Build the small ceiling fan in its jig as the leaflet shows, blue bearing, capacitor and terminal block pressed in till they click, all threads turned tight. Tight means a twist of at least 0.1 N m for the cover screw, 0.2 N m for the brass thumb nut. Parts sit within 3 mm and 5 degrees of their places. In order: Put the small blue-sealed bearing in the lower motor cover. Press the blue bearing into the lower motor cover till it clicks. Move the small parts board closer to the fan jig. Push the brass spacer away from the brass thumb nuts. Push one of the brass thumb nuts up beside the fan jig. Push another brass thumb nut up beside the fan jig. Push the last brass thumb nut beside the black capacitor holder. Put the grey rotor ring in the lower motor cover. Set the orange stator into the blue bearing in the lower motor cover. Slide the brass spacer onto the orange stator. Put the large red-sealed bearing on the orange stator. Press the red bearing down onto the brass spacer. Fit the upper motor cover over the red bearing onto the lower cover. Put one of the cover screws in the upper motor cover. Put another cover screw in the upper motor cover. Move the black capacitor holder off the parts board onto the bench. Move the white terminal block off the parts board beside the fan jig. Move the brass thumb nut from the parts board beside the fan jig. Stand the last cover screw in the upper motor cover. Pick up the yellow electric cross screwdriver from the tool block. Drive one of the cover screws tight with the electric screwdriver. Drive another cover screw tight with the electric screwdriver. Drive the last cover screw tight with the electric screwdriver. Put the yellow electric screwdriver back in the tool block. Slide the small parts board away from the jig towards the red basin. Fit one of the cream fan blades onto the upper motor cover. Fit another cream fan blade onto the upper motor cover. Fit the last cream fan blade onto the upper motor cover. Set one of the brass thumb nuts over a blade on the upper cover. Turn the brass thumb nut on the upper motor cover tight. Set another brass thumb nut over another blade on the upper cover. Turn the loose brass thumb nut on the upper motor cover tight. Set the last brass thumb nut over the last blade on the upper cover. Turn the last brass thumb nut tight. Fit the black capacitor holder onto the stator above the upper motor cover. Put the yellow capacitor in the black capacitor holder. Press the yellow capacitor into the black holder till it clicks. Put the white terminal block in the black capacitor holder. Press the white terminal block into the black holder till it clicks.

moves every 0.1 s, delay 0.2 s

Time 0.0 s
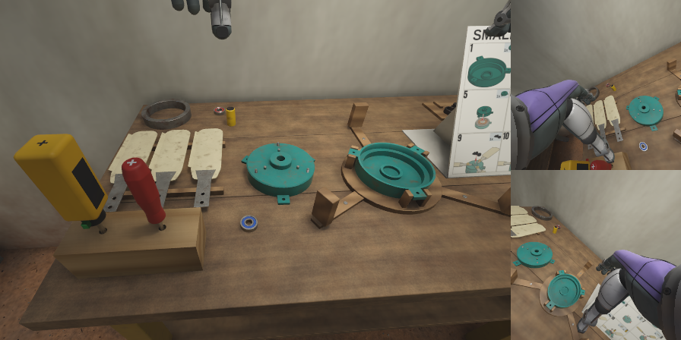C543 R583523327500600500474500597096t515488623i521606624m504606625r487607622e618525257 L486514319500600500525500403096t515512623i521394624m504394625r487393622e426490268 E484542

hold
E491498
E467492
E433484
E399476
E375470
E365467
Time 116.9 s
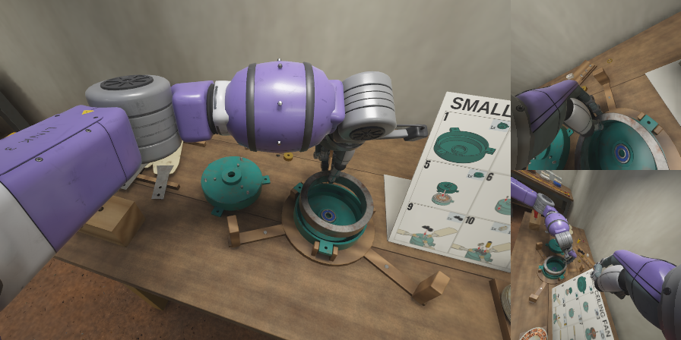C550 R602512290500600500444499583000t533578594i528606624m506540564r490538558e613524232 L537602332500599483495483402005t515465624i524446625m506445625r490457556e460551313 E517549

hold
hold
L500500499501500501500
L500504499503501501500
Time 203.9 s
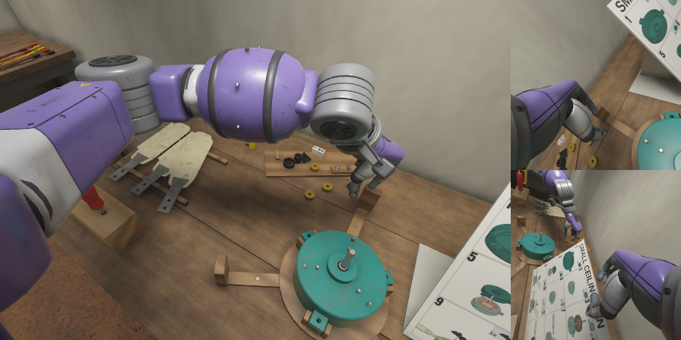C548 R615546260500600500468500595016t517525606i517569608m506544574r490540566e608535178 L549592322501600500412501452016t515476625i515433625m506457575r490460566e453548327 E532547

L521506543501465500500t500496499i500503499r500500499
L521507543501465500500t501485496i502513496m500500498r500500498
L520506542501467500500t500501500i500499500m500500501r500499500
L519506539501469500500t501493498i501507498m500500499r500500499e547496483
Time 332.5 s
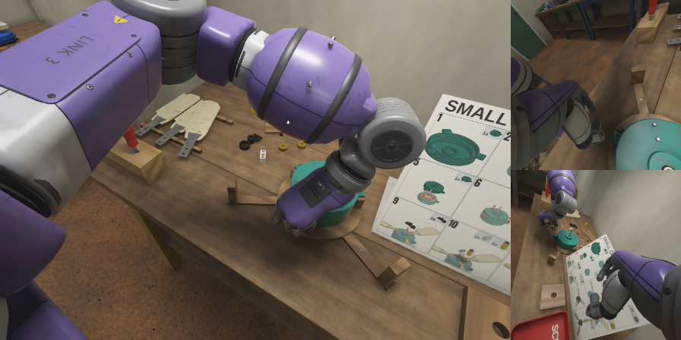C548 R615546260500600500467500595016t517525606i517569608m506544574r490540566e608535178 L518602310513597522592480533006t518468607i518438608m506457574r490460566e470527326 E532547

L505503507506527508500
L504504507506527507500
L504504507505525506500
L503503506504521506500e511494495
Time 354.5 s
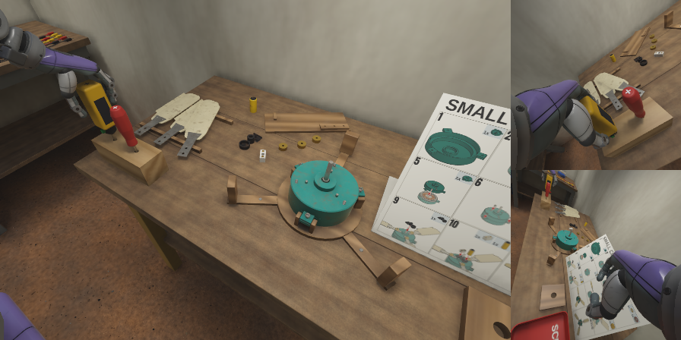C548 R615546260500600500467500595016t517525606i517569608m506544574r490540566e608535178 L406582376500600499444499417058t515490624i521417625m504416625r488416622e381531284 E532547

Lt500495500i500505500m500506500r500506500
Lt500489500i500511500m500511500r500511500
Lt500488500i500512500m500512500r500512500
Lt500489500i500507500m500505500r500506500
Lt500502500m500498500r500505500
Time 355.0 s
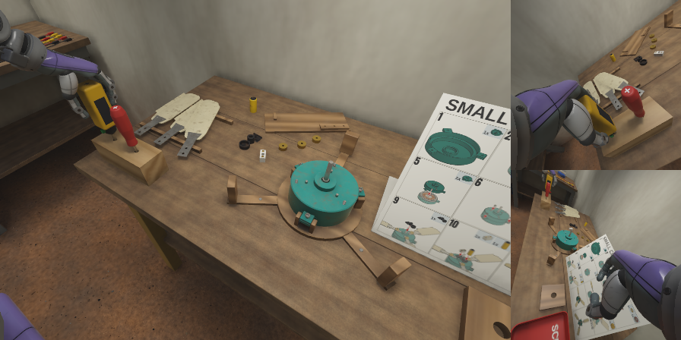C548 R615546260500600500467500595016t517525606i517569608m506544574r490540566e608535178 L406583376500600499444499417049t515485625i521422626m504422625r488422622e381531284 E532547

Lt501481495i500512497m500506498r500504500
Lt504461486i499524493m500513496
Lt506448474i499532488m501517494
Lr500509497
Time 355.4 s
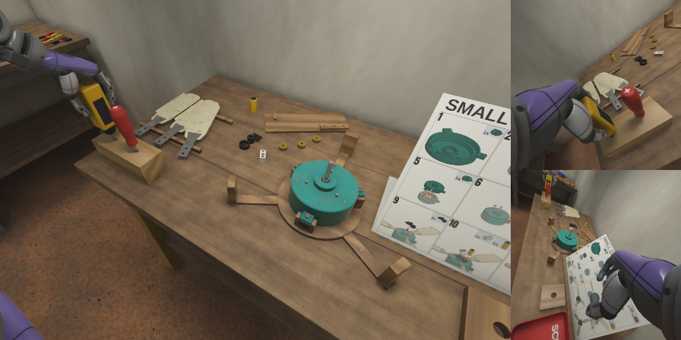C548 R615546260500600500467500595016t517525606i517569608m506544574r490540566e608535178 L406583376500600499444499417039t515480625i521427626m504426625r488430622e381531284 E532547

Lt506450474i500534487m501519494
Lt505453477i500532488m500518494
Lt503458482i502529491m501516496r501505499
Lt498463486i504525493m502512497
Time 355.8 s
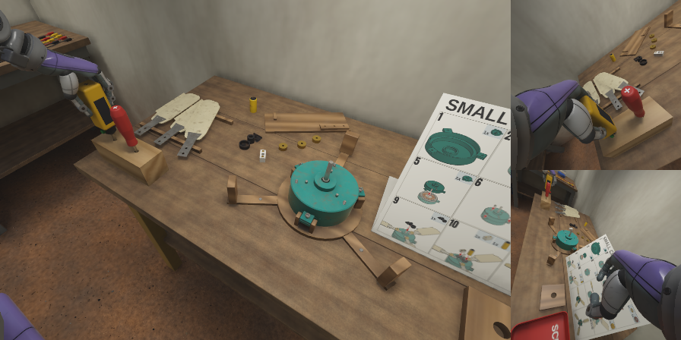C548 R615546260500600500467500595016t517525606i517569608m506544574r490540566e608535178 L406583376500600499444499417035t517477624i518427625m504428625r487432621e381531284 E532547

Lt497470490i498520495m500510497r500501500
Lt496478494i500516497m500508498r500501500
L500496500t496486497i499511498m500506499r500500501
L500490500t497490498i500508498m500504499r501499500
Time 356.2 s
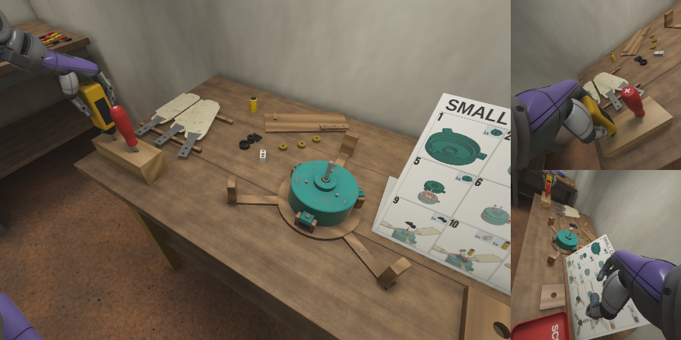C548 R615546260500600500467500595016t517525606i517569608m506544574r490540566e608535178 L406583376500600500444499417036t517478624i521428626m504428626r487434621e381531284 E532547

L500479500r501501500
L500469500t501484497i500509498m500506498e500503500
L500457500t502475494i499513497m500508498
L500449500t504464488i499519494m500511496r500504499
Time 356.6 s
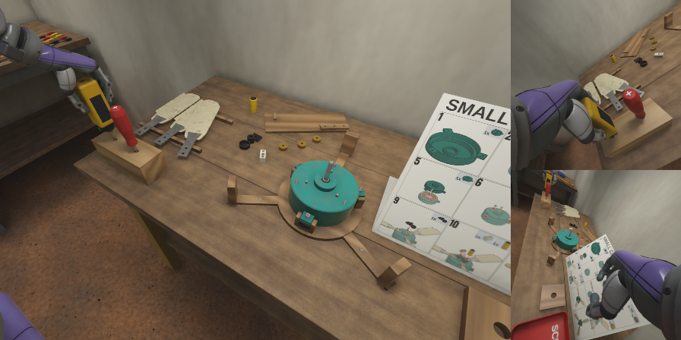C548 R615546260500600500468500595016t517525606i517569608m506544574r490540566e608535178 L406579376500600499444499417038t513481625i521429625m504428626r487432622e381531284 E532547

L500445500t504462487i499521494m500512496r500505499
L501443500i499522494m500513496
L501443500t503464488
L501444500t503466488i499521494m500512496r501504499
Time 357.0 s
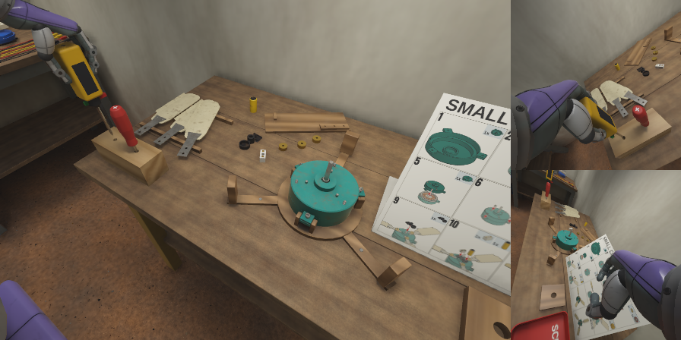C548 R615546260500600500467500595016t517525606i517569608m506544574r490540566e608535178 L406560376500600500444499417036t514480624i521429625m504428626r487433622e383531287 E532547

L503445499500499500500t503469491i499518495m500511497
L508449496500497500500t502473492i500516495m501509497r501503499
L521462490500492500500t501476493i500515496
L534478484500486500500t501478495i500513497m500508498r501502499
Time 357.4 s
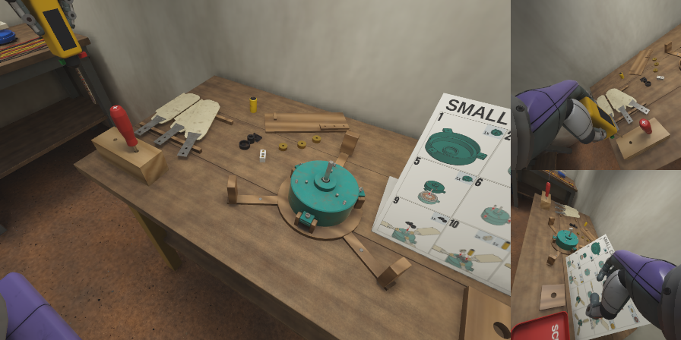C548 R615546260500600500467500595016t517525606i517569608m506544574r490540566e608535178 L406537375500600499445500417036t515480625i521429626m504428626r487434622e389528296 E532547

L542496481500482501500t501478495i499512497m500507498
L544508480500481500500t501474493i499514496m500508497
L544514480500481499500t502473493m500508498r500501500
L543514480500481499500t502471492i499516496m500509497r500502500
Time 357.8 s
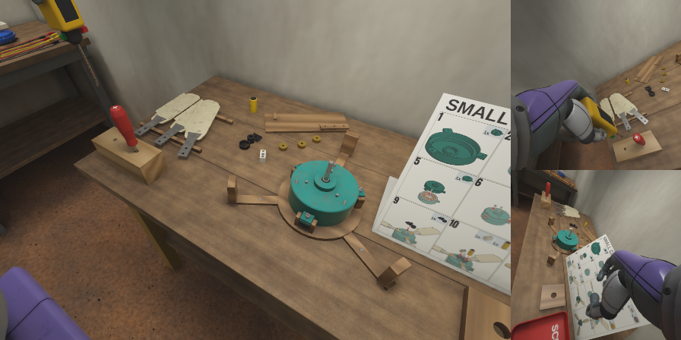C548 R615546260500600500467500595016t517525606i517569608m506544574r490540566e608535178 L418526370500600500461500408037t515481625i521429626m504429626r488434621e390528297 E532547

L544514479500481499500t502467490i499518495m500510497
L545514479500481499500m500511497r501504499
L545514479500481499500
L544513480499481500500t502469491
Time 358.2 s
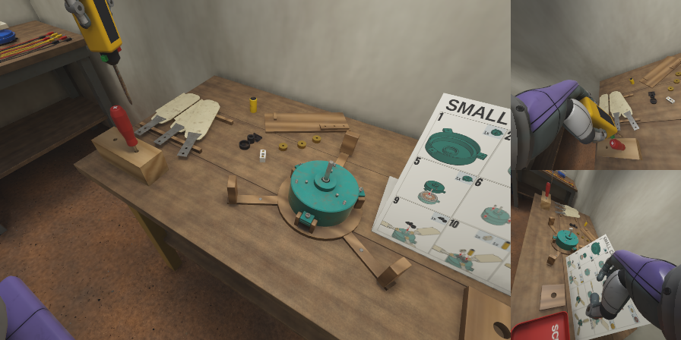C548 R615546260500600500467500595016t517525606i517569608m506544574r490540566e608535178 L436533361500600500487500401036t515480624i521429626m504429626r487433622e388528295 E532547

Re501500500 L543513480499481500500e525496529
L544514480499481499500t502471492i500517496m501510497e528491527
Re500500499 L536510483500484499500e523483520
L531509486500487500500t501473493i500515496m500509497r501502499e520476514
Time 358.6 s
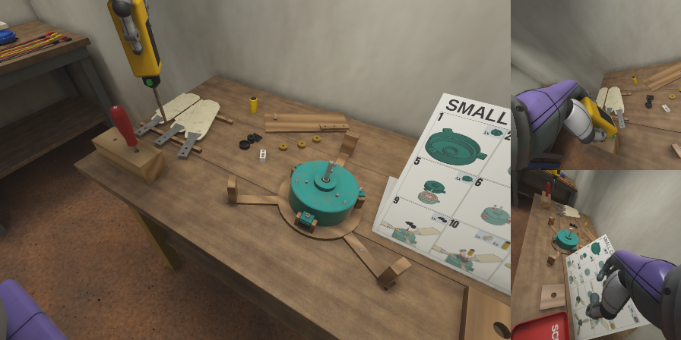C548 R615545260500600500467500595016t517525606i517569608m506544574r490540566e608535178 L455539352500600500514500401036t515480625i521429626m504429626r488434622e396528305 E532547

L525507488500489500500t501474493m500508497e519473510
L529508486500488500500t501475493i499514496e523470511
L536511483500484499500t501476494r500501500e535465514
L542513481500481500500t501475494e546463516
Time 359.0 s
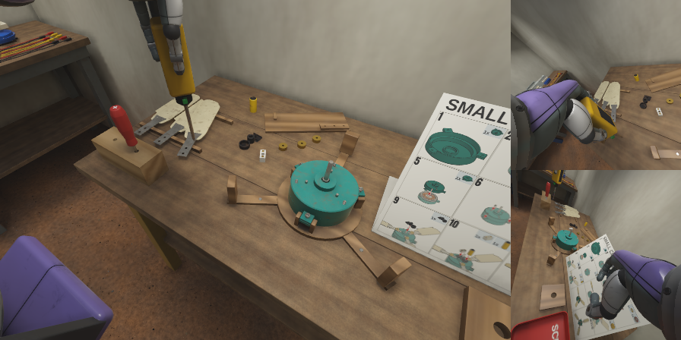C548 R615546260500600500467500595016t517525606i517569608m506544574r490540566e608535178 L468544345500600501534500406037t515481625i522429626m504429626r488433621e405519312 E532547

L543513480500481500500t502471492i499516496m500509497r500502500e553467515
L544513479500481500500r500503499e557474514
L544513479500481499500e559476509
L544514479499481499500e560472500
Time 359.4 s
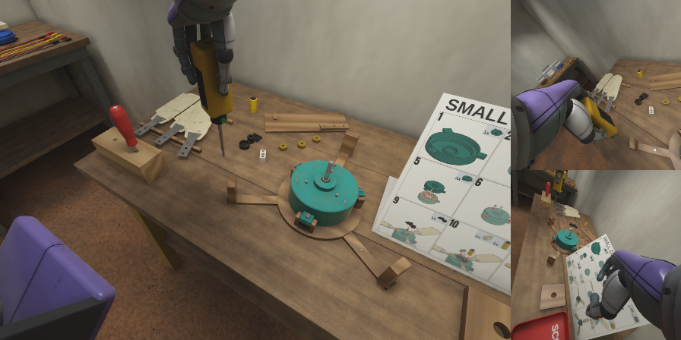C548 R615546260500600500467500595016t517525606i517569608m506544574r490540566e608535178 L484549337500600501556501417037t515480625i521429626m504429626r488433622e423505318 E532547

L544513480500481499500e561475495
L544513479500481499500e561481492
L544514479500481499500e560488490
L543514480500482499500e558492487
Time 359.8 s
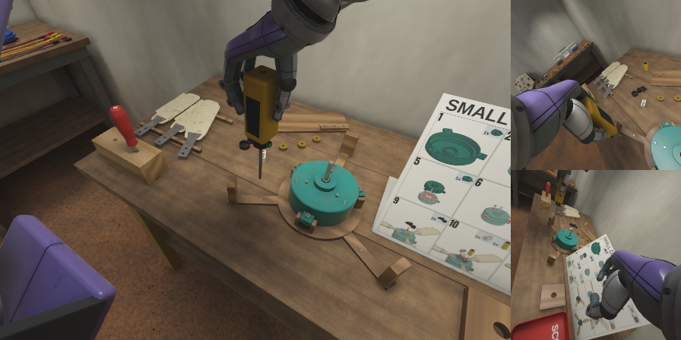C548 R615546260500600500467500595016t517525606i517569608m506544574r490540566e608535178 L502555328500600501576500435036t515480625i521429626m504429626r487434621e449495318 E532547

L540514481500483500500e554497485
L531516485500487500500e541503489
L515518493500493499500t501472492
L503514498
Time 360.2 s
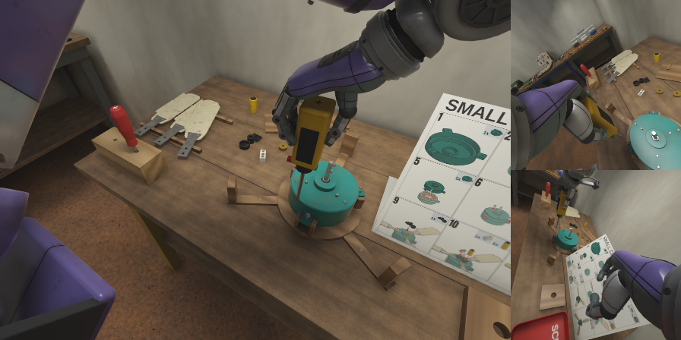C548 R615546260500600500468500595016t517525606i517569608m506544574r490540566e608535178 L520561320500600501591500458036t515480625i521429626m504429626r487434621e473491313 E532547

L499507500
hold
L500499500
hold
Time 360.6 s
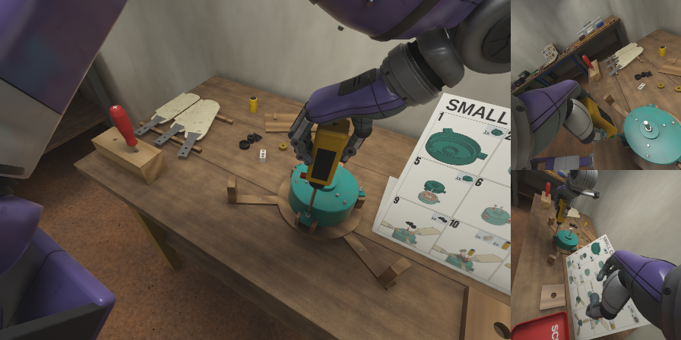C548 R615545260500600500467500595016t517525606i517569608m506544574r490540566e608535178 L524567317501600501593500464036t515480625i521429626m504429626r487434621e479494312 E532547

hold
hold
hold
L500502500
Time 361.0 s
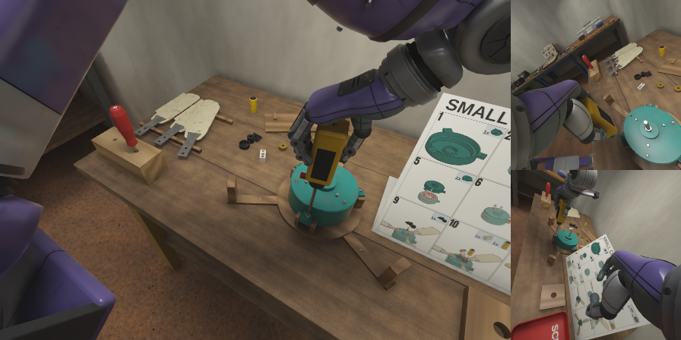C548 R615545260500600500467500595016t517525606i517569608m506544574r490540566e608535178 L524567318501600501593499464036t515480625i521429626m504429626r487434621e479494312 E532547

L500505501499500501500
L500506501
L501506501499502500500
L501504500500514499500
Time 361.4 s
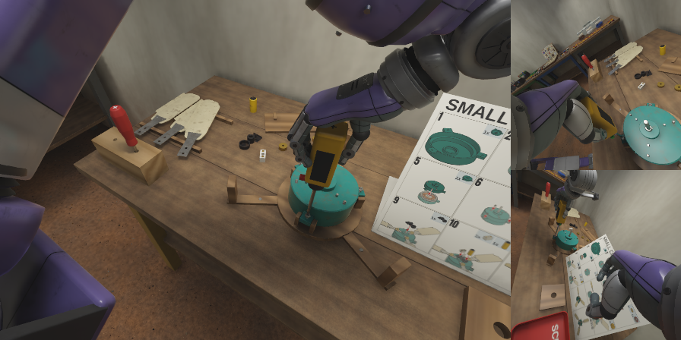C548 R615546260500600500468500595016t517525606i517569608m506544574r490540566e608535178 L524569318500600500593500464036t515480625i521429626m504429626r487434621e479495313 E532547

L501502500500527500500
L500502500500541500500e485492501
L501502500500550500500
L501502499500554500500e468500509
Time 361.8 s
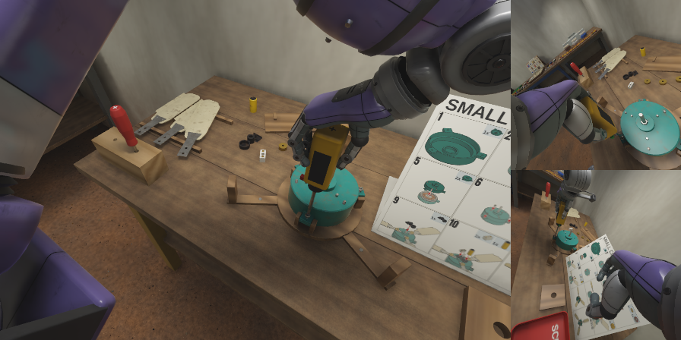C548 R615546260500600500467500595016t517525606i517569608m506544574r490540566e608535178 L524570318500600500581500441036t515480624i521429626m504429625r487434621e478495313 E532547

L501502499499555500500
L500502499499555500500e453518517
L500502498500557500500
L499502499500556500500
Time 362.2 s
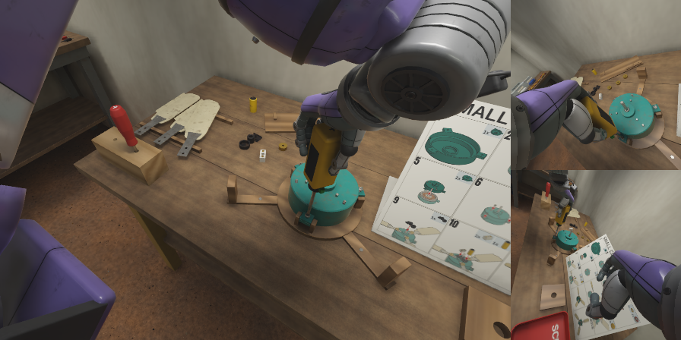C548 R615546260500600500467500595016t517525606i517569608m506544574r490540566e608535178 L525570318500600499516499401036t515480624i521429626m504429625r487434621e466494316 E532547

L499502498500555500500
L499502498500555500500
L499502499499554500500e453522498
L499502500499551500500
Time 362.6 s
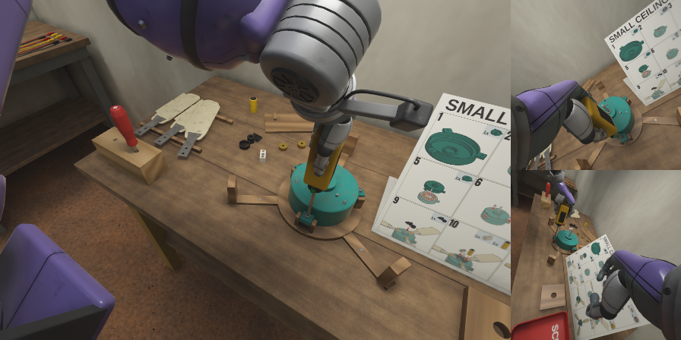C548 R615546260500600500467500595016t517525606i517569608m506544574r490540566e608535178 L525570317499600500441499419036t515480624i521429626m504429625r487434621e443502322 E532547

L499502500499546500500e477513497
L499502500499544500500
L499502500499542499500
L499502500499541499500e502528508
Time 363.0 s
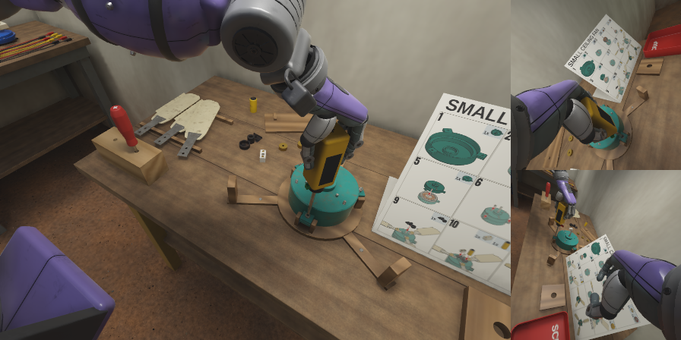C548 R615546260500600500467500595016t517525606i517569608m506544574r490540566e608535178 L524570317499600500403499478036t515480624i521429626m504429625r487434621e428509321 E532547

L498502500499544500500
L498502500499547501500
L499502500499552501500
L499501500499554500500e539511511
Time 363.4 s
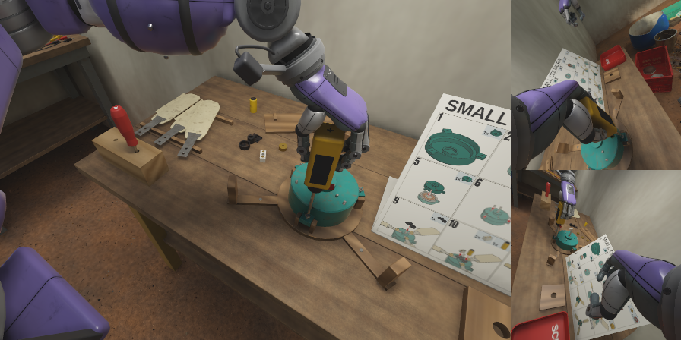C548 R615546260500600500467500595016t517525606i517569608m506544574r490540566e608535178 L524571317499600500407499537036t515480624i521429626m504429625r487434621e428518323 E532547

L499501501499556500500
L499501501500555500500e548503506
L500501501500557501500
L500501501500555501500
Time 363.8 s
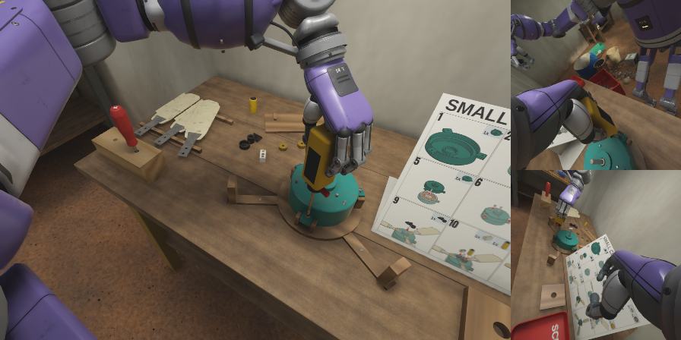C548 R615546260500600500468500595016t517525606i517569608m506544574r490540566e608535178 L523571317500600500460500592036t515480624i521429626m504429625r487434621e442523327 E532547

L500501501500555501500t501471492i499517495r502502500e549501497
L500501501500557501500e545489493
L501501501501556501500e539473489
L501501501501556501500e534462484
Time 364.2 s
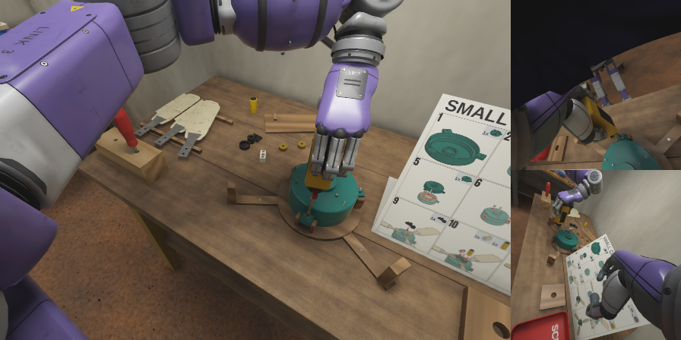C548 R615546260500600500467500595016t517525606i517569608m506544574r490540566e608535177 L523571317501600500537500593036t515480625i521429626m504429625r488433622e463524327 E532547

L500501501500551501500t501470491m500510497e525467485
L500501501500542501500e515479489
L500501501500528500500i500518495
hold
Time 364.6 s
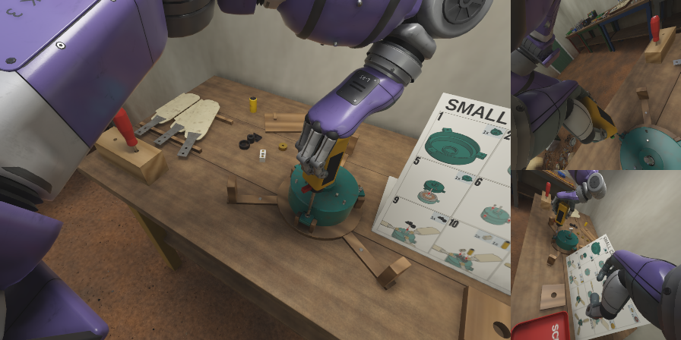C548 R615546260500600500467500595016t517525606i517569608m506544574r490540566e608535178 L523571318500600500591500542036t515480624i520429625m504429625r488433622e476512322 E532547

hold
L500501500500500500500
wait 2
L500496500
L500492500500497500500e501489496
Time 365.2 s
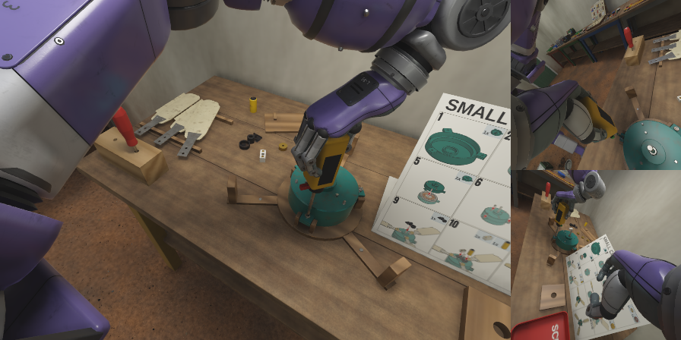C548 R615546260500600500467500595016t517525606i517569608m506544574r490540566e608535178 L523571318501600500597499525036t515480624i521429626m504429625r488433622e478510320 E532547

L500491500500486500500e500488496
L500493500501473500500t501471492i499517496r500503499e496493499
L499497499500460500500e489500504
L499498499500451500500
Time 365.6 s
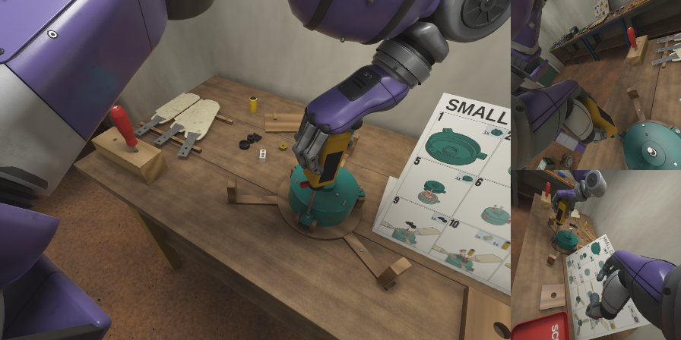C548 R615546260500600500467500595016t517525606i517569608m506544574r490540566e608535178 L523568318501600500595499532036t515480625i521429626m504429625r488433622e478507319 E532547

L500499499500446500500t501472492i499516495m500509497
L500499499500445500500t501474493i499515496r501502500
L500499498500445500500
L500499498500444499500e452509508
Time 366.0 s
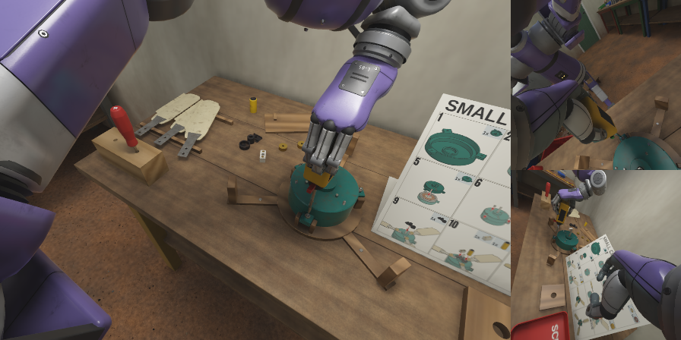C548 R615546260500600500467500595016t517525606i517569608m506544574r490540566e608535177 L523568317500600501555499583036t515480625i521429626m504429625r488433622e471508322 E532547

L500499498500445499500r500503499
L500499499500445499500
L501498499500445499500
L501498499500446499500
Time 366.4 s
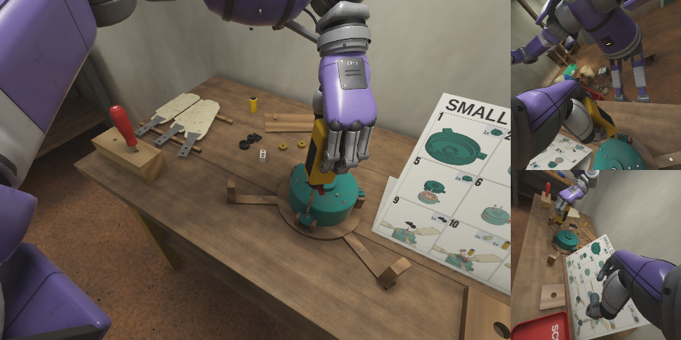C548 R615546260500600500467500595016t517525606i517569608m506544574r490540566e608535178 L523568317499600501479499598036t515480625i520429626m503429625r488433622e452511325 E532547

L501499499500446499500
L501498499500448499500e471475483
L501498499501454499500
L501498500501461499500
